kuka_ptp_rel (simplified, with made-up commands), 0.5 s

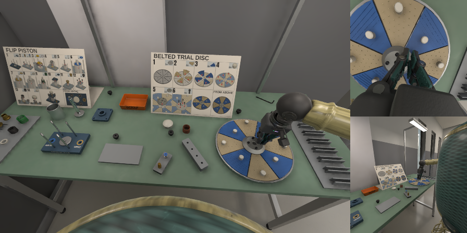R joints 91 60 86 129 -104 -82 70, 616 -215 57, 23 0 -97, 2 -100 0, 8. Torso joints 612. Base. Head 17 47. Camera 127 22 611, 66 20 -73, 29 -96 0

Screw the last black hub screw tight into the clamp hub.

PTP_REL {A1 -0.33, A2 -3.77, A3 0.67, A4 -2.05, A5 2.22, A6 -11.62, A7 52.20}
GRIP(0.0)
SET_torso({t1 -1.6})
